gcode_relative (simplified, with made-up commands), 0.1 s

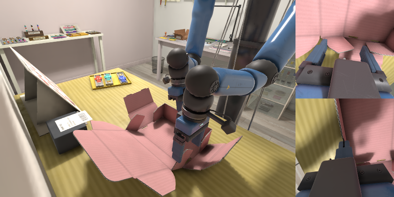R 484 -5 70, 3 26 -96, 100 -4 2, 2. L 636 119 82, 2 0 -100, -100 4 -2, 86. Base. Camera 972 285 467, -60 -61 -51, -72 70 2

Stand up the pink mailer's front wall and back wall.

T1 G91 G1 X0.0 Y0.0 Z0.0 A0.0 B0.0 C0.0 S0.0
T2 G91 G1 X-12.7 Y-0.3 Z2.1 A0.0 B0.0 C0.0 S85.3
